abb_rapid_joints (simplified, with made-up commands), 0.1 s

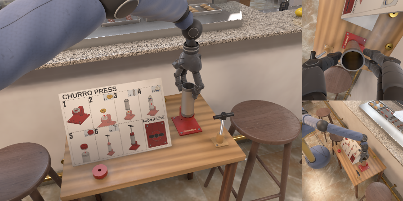R joints -8 114 -34 65 -60 39 61, 403 -1092 205, 0 1 -100, 99 16 0, 58, tips 0 -42 177, 15 39 178, -15 38 178. Torso joints 640. Base. Camera -351 -673 758, 78 -25 -57, -34 -94 -5
MoveAbsJ [-7.7,114.3,-33.5,65.5,-60.5,38.6,60.7], v10, fine, tool0;
g_MoveTo 57.7;
Set_thumb [0.0,-41.8,176.5];
Set_index [15.2,38.8,177.9];
Set_middle [-15.2,38.0,177.7];
Set_torso [639.9];
Set_base [0.0,0.0,0.0];

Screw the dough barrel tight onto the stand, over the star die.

MoveAbsJ [-11.1,117.8,-38.1,67.6,-50.9,43.4,38.8], v200, fine, tool0;
g_MoveTo 59.0;
Set_thumb [0.0,-41.4,176.4];
Set_index [15.2,39.3,177.9];
Set_middle [-15.2,39.5,177.7];
